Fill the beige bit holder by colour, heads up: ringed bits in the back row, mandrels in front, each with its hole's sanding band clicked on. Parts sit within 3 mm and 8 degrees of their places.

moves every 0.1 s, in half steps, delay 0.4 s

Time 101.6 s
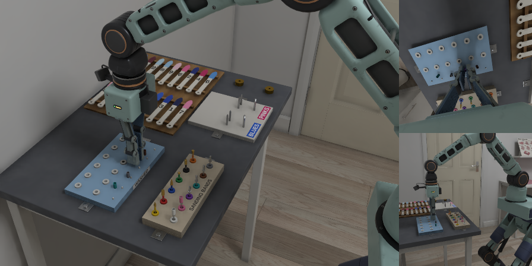C539 R472660436500600500543500590006e541549402

R578492428
R578500428
R573500432
R558500449
R537502467
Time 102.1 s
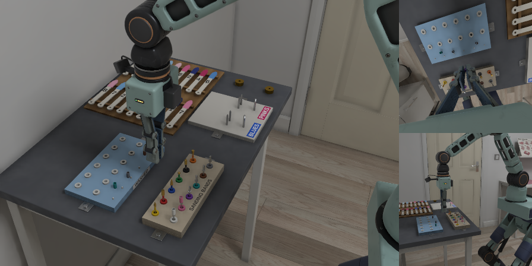C539 R486650424499600500543500590006e554537394

R516502486
hold
hold
hold
hold
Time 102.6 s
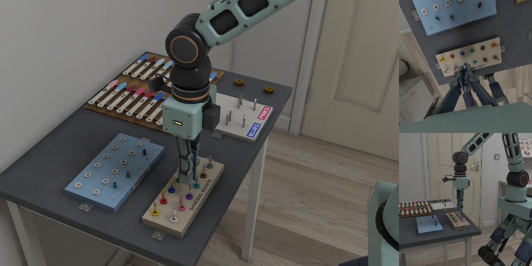C539 R501650410500600500543500590006e568529386

R498506499
R498510499
R500512500
R502510501
R500508500
R501504498
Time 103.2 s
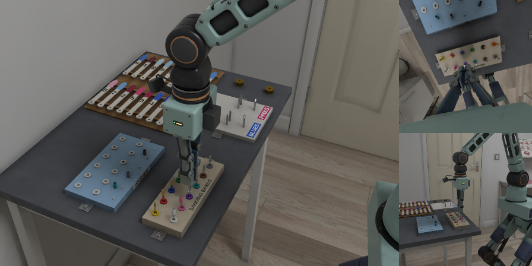C539 R501651410500600500543500590006e568529386

hold
hold
R500506500
R500514500
R500516500
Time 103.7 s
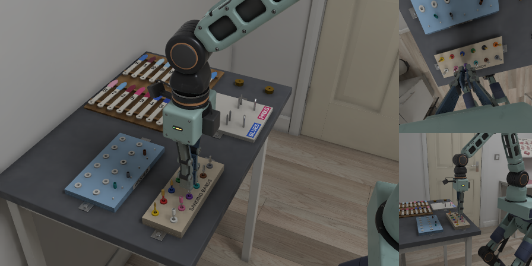C539 R501653410500600500543500590006e567530387

R500514500
R502510501
R502512501
hold
hold
